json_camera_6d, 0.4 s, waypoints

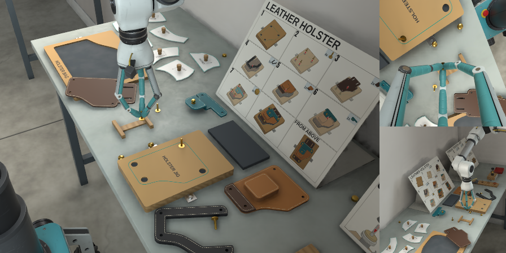R -120 -36 1015, 1 76 65, -85 -34 40, 1, tips 0 -6 200, 6 3 199, -7 4 200. Base. Camera 704, 0 -76 -64
{"arm": {"position": [-0.120, -0.036, 1.015], "rotation": [-0.521, 0.558, -0.646, -0.854, -0.336, 0.398], "gripper": 0.001, "thumb": [0.000, -0.006, 0.200], "index": [0.006, 0.003, 0.199], "middle": [-0.007, 0.004, 0.200]}, "base": [0.000, 0.000, 0.000]}

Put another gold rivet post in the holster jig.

{"arm": {"position": [-0.126, 0.026, 0.936], "rotation": [-0.522, 0.548, -0.654, -0.853, -0.328, 0.406], "gripper": 0.000, "thumb": [0.000, -0.002, 0.198], "index": [0.001, 0.000, 0.197], "middle": [0.000, 0.000, 0.197]}, "base": [0.000, 0.000, 0.000]}
